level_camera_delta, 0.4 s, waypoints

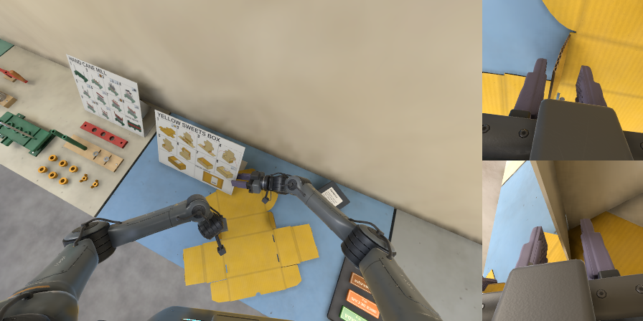R -21 843 234, -91 35 20, 37 50 78, 40. L -101 880 30, -1 100 0, 98 1 19, 36. Base. Camera 943, 0 93 36, 100 0 0

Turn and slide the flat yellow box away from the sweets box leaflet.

R470511507500500500500 L505547501500500500500 B500500500
